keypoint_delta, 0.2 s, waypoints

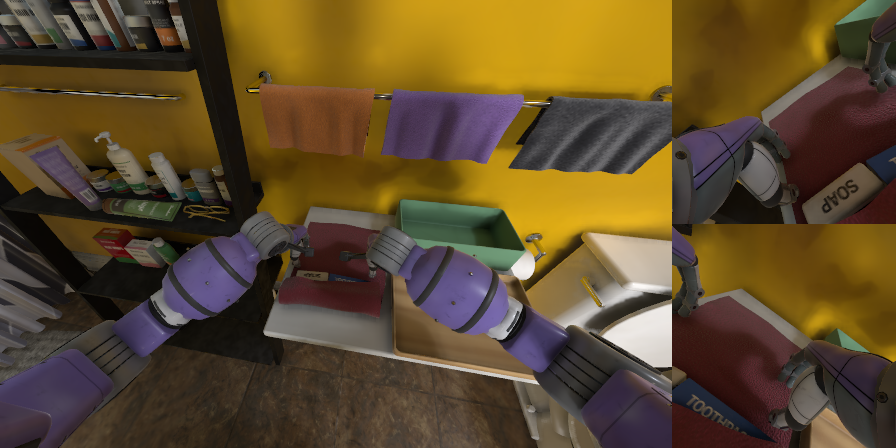R 99 506 354, 0 100 0, 16 0 99, 40, tips 15 19 125, 24 74 125, 6 74 125, -10 40 66. L -100 506 385, 0 100 0, -16 0 -99, 39, tips 15 -20 124, 24 -74 125, 6 -75 125, -10 -40 66. Base. Head 9 45. Camera 533, 0 70 71, 100 0 0

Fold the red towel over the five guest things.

R505485527501501504500501496t500500500i500499500m500500501r500500500 L507486528500500495501500504t500500500i500501500m500501500r500500500 B500500499 E501500
